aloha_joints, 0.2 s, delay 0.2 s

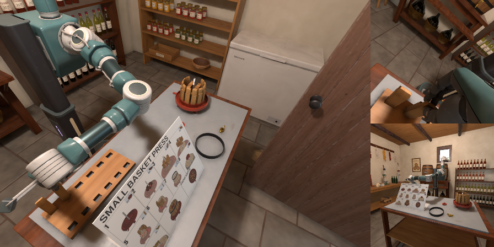R joints 131 108 49 80 65 88 -94, -377 -377 945, 1 0 -100, 0 100 0, 6, tips 15 36 124, 23 57 125, 7 57 125, -10 40 64, -21 39 57. Torso joints 715. Base. Camera -419 -841 1549, 64 27 -72, 46 -88 8
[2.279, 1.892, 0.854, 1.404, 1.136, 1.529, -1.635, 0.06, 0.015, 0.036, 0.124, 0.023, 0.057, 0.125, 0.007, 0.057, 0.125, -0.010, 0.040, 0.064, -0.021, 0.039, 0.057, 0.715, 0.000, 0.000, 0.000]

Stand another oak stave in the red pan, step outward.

[2.250, 1.839, 0.841, 1.459, 1.099, 1.573, -1.661, 0.00, 0.016, 0.048, 0.120, 0.022, 0.051, 0.123, 0.006, 0.051, 0.122, -0.009, 0.040, 0.059, -0.021, 0.040, 0.054, 0.716, 0.000, 0.000, 0.000]
